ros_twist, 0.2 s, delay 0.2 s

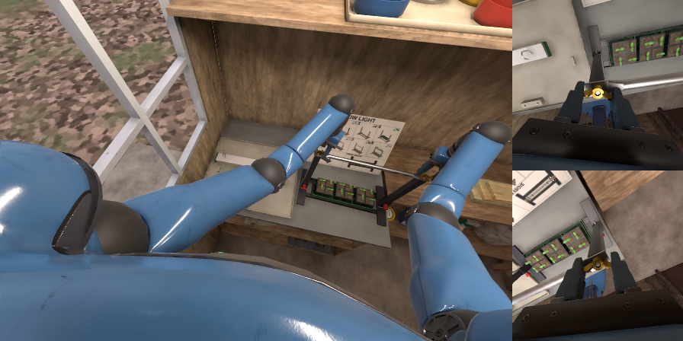R 614 -500 325, 1 0 -100, -31 -95 0, 41. L 615 -102 324, 0 0 -100, -35 -94 0, 41. Base. Camera 95 18 952, 49 14 -86, 27 -96 0

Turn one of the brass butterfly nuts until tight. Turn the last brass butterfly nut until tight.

right_twist: {linear: {x: 0.000, y: 0.002, z: 0.000}, angular: {x: 0.01, y: 0.00, z: -0.01}}
right_gripper: {position: 0.052}
left_twist: {linear: {x: 0.000, y: 0.000, z: 0.000}, angular: {x: 0.00, y: 0.00, z: 0.00}}
left_gripper: {position: 0.052}
cmd_vel: {linear: {x: 0.000, y: 0.000}, angular: {z: 0.00}}
